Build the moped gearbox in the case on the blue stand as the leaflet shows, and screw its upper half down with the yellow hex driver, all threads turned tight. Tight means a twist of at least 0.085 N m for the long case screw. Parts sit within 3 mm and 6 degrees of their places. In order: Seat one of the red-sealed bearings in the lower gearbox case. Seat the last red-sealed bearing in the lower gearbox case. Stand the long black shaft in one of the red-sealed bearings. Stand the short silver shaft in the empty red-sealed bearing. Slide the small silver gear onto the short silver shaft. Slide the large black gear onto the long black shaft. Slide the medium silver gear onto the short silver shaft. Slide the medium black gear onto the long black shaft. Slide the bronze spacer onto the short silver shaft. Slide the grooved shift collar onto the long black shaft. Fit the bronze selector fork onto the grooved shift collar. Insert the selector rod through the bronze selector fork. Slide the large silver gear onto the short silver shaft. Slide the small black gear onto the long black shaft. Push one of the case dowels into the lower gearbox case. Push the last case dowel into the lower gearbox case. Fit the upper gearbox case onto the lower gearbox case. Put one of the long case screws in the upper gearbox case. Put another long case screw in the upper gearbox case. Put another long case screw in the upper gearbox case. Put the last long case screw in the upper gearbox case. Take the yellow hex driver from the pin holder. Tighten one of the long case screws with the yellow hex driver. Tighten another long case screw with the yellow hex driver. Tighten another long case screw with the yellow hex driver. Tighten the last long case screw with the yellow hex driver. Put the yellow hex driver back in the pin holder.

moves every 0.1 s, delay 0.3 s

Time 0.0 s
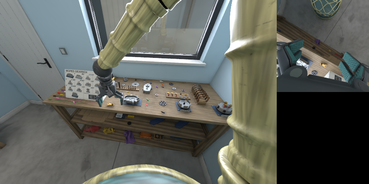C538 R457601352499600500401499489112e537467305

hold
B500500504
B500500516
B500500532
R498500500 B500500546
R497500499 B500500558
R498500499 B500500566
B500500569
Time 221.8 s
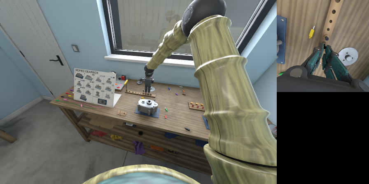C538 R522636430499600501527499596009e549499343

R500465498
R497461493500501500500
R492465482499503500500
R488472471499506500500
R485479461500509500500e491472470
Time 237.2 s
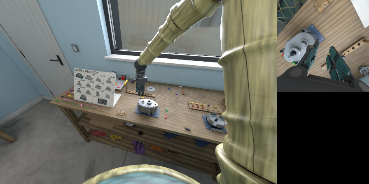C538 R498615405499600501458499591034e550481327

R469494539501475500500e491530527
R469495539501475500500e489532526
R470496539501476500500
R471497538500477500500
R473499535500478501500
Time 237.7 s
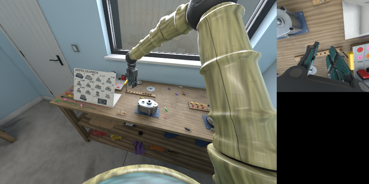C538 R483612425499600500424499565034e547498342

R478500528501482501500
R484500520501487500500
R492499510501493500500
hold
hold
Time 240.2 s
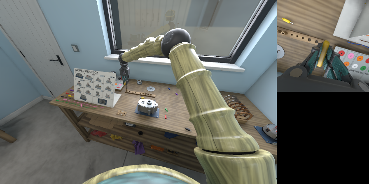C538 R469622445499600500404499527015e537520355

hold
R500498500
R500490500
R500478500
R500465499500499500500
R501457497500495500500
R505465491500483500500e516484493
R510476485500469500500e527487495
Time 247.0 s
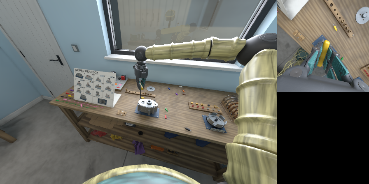C538 R503597392499600500600501510014e611520340

R500501500500553500500e491481493
R500501500500553500500
R500501500500554500500e489481492
R500501500500554499500
R500501500500554499500e486479491
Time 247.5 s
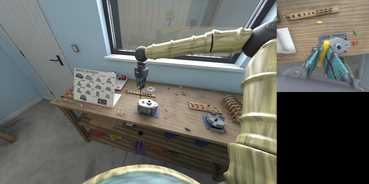C538 R504598392498600501553501416014e607510336

R500501500500555499500
R500501500500556499500e482476490
R500501501500556499500
R500501501500556499500e478474488
R500501500500556499500
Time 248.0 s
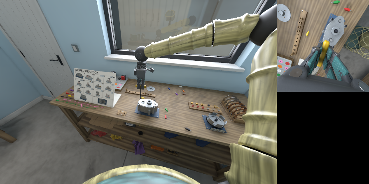C538 R504597392498600500455500411014e600499331

R500501500501556499500e473473485
R500501500501556499500
R500501501500555499500e466473484
R500501501500556499500e463474484
R500501501500556498500
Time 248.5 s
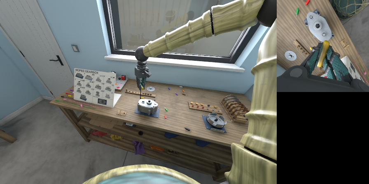C538 R504597392498600500400498496015e588485323

R500501500501556498500e457476481
R500501500501555498500
R500501500500555498500e453480480
R500501501500556498500
R500501500500557498500e447484480
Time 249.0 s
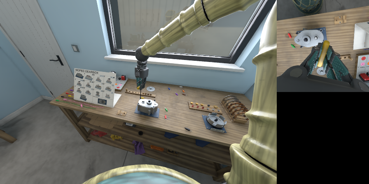C538 R504597392498600500439499579014e569473315

R499501500501556498500
R499500500500555498500e446491481
R498498500500543498500
R497495500500520498500
R497494499501492499500e503498498
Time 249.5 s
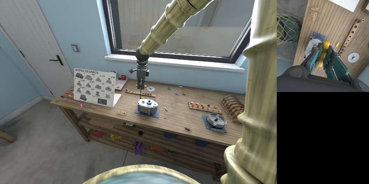C538 R504597392497600500549501587015e543466305

R497497498501464500500e532501509
R500500499500448500500
R501501500500444500500e549510519
R499500500500443500500
R499499499500443500500e547516520
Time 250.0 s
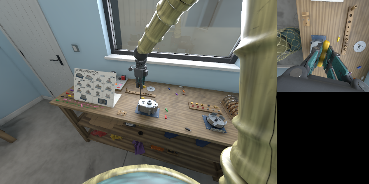C538 R502596392499600501523499597014e547466306

R500500499500444500500
R500500500500444500500e543522520
R500500500500443500500
R500500500500444500500e537525519
R500500500500443499500
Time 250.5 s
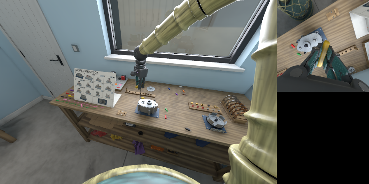C538 R502596391499600501432499574014e573475316

R500500500500443499500e532527518
R500500500500444500500
R501501500500443500500e527527516
R501500500500443500500
R500500500500445500500e521526513
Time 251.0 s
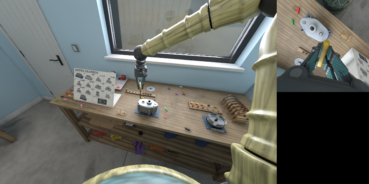C538 R503596391500600501403500476014e591489326

R499500500500446500500
R500500500501446500500e516524512
R500500500501445500500
R500500499500445499500e513523511
R499500500500446499500
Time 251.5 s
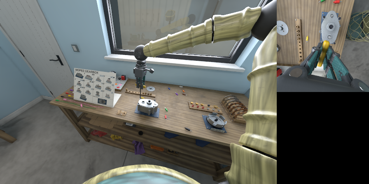C538 R503596392499600501473500404014e602502332

R499501500500446500500e510522509
R500500500500446500500
R500500500500447500500e509520508
R499500500500450500500
R500501500500463500500
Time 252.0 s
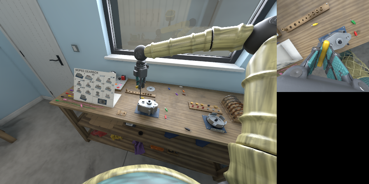C538 R503596392499600501576501435014e608514337

R500502500501478500500e504509503
R500503499501490500500
R500504500
R500505500
hold
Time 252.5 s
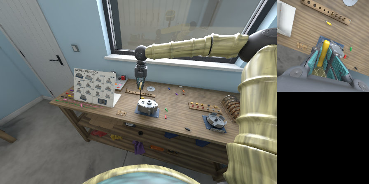C538 R503597392499600501599501487014e611520340

hold
R500502500
R500500500
hold
hold
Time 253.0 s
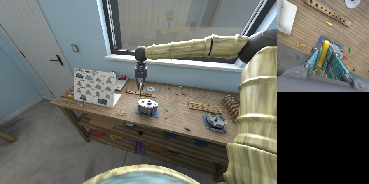C538 R503597392499600501599502489014e611520340

R500503499
R500505499
hold
hold
R499503501
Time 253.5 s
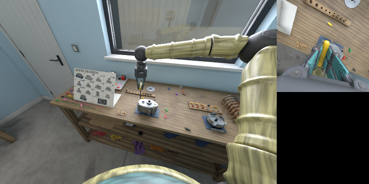C538 R503597392499600502599502488014e611520340

R499500501
R500500500499500500500
R500501499
R500503499
R500505499
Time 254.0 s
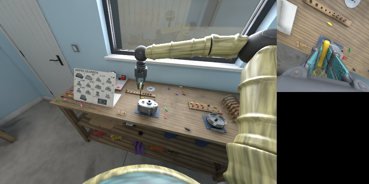C538 R503597392499600501599502488014e611520339

R499504500
hold
hold
R500502500499522500500e498496499
R500501501499545500500
R500501500500553500500e493484494
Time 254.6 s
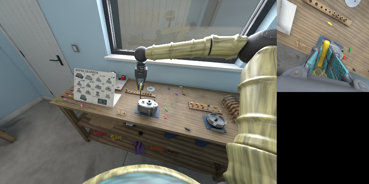C538 R503598392499600501599501488014e611520340

R500501500500554500500
R500501500500553500500e491482493
R500501500500553500500
R500501500500553500500e488479492
R499501500500554500500
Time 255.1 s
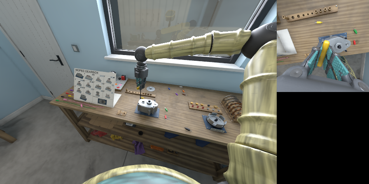C538 R504598392498600500549501413014e607512337

R499501501500555500500e484477490
R499501501500555499500
R500501500500555500500e482477489
R500501500501556500500
R500501500501556500500e478475487
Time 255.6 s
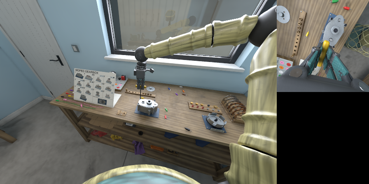C538 R504598392499600500461500408014e600499331

R500501501500556499500
R500501501500558499500e469473485
R500501501500558499500
R500501500501558499500e463472483
R500501500500559499500
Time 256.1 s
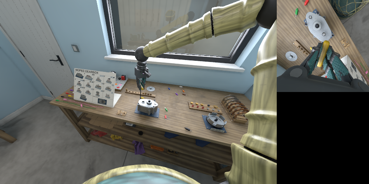C538 R504598392498600500400498500014e588486324

R500501501500558499500e457475481
R500501501500558498500e454477480
R500501500500558498500
R500501500501558498500e448481479
R500501500501558498500
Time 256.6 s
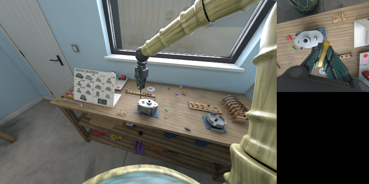C538 R504598392498600500455499589014e569473315

R499501500500558498500e444487480
R498500500500553498500
R497497499500531498500
R497495499501505498500
R497495499501475499500e521501505
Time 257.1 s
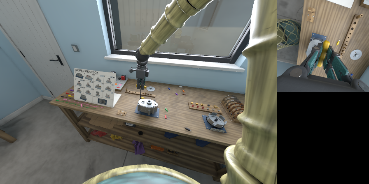C538 R503598392498600500556501583014e543466305

R499498499500453501500e545506516
R501501500499444501500e550511520
R500501500500443500500e549514520
R498499500500442500500
R499499499500444500500e544519520
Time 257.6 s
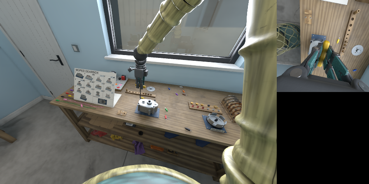C538 R502596392499600501521499598014e553467308

R501500500500444500500e542521520
R501501500500443500500e540523520
R500500500500443500500e537525519
R499500499501444500500e534526518
R500500499501444500500
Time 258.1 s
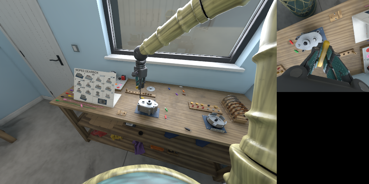C538 R502597392499600501417499555014e577478319

R500500500500443499500e529527517
R500500500500443499500
R500501500500443500500e524527514
R500500500500444500500e522527514
R500500500500446500500
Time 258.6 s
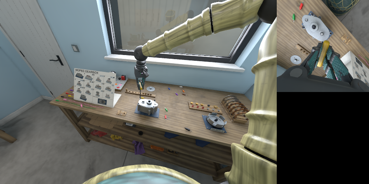C538 R503596392499600501407500463014e594492328

R500500500500446500500e516524511
R499500499500446500500
R500500500501446500500e512522510
R500500500501445500500e512522510
R500501500500446500500
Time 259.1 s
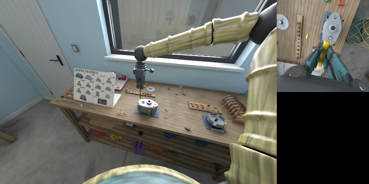C538 R503596392499600500485500401014e604505334

R499500500500446499500e508520509
R499500499501447499500
R500500499500448500500e507519507
R501500500500456500500
R500501501500472500500
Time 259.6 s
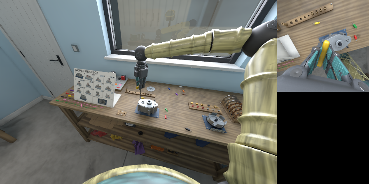C538 R503597392499600501577501436014e609516338

R499503500500486500500
R499504499
R500504499
R500503500500500500500
hold
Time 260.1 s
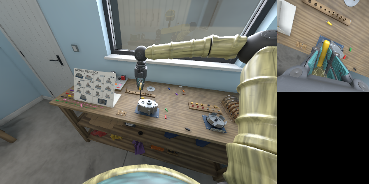C538 R503598392499600500599501488014e611521340

hold
R500502500500523500500e499496498
R501501500500545501500
R500501500500553501500e495485494
R500501500500553500500
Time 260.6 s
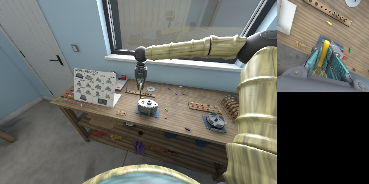C538 R503598392499600500599501484014e610520340

R499501500500553500500e491482494
R500501500500553500500
R500501500500553500500e489481492
R500501500500553500500
R499501501500553500500e486479492
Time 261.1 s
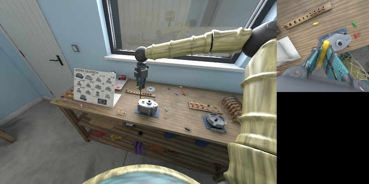C538 R504598392499600501541501409014e607510336

R499501501500554500500
R500501501500555500500e483477490
R500501500500556500500
R500501500501556500500e479475487
R499501500501556499500
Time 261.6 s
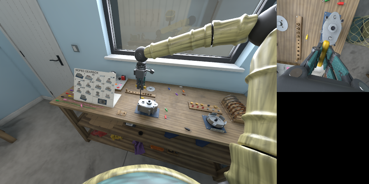C538 R504598392499600500445499417014e599499331

R500501501500557499500e472473486
R500501501500558499500
R500501501500559499500e466473483
R500501500500558499500
R500501500500558499500e460474481
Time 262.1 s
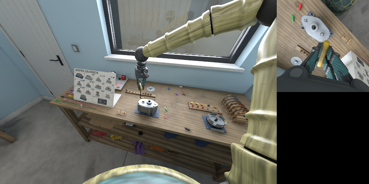C538 R504598392498600500400498509014e587485324

R500501500500557498500e457476481
R500501500500558498500
R500501500500558498500e451480480
R500501500500558498500
R500501500500558498500e446485480
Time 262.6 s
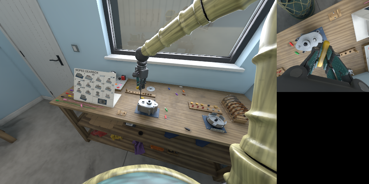C538 R504598392497600500473500596014e566472314

R499500500500554498500
R497497499500533498500e464493486
R496495499501508498500
R497495499501478499500e517501504
R499498499500454500500e542507515
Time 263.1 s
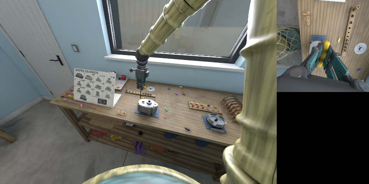C538 R503598392498600500560501580014e543466305

R501500500499444500500
R500500500500443500500e548515520
R498499499500443500500
R499500499500443500500e544520520
R501500500500443500500
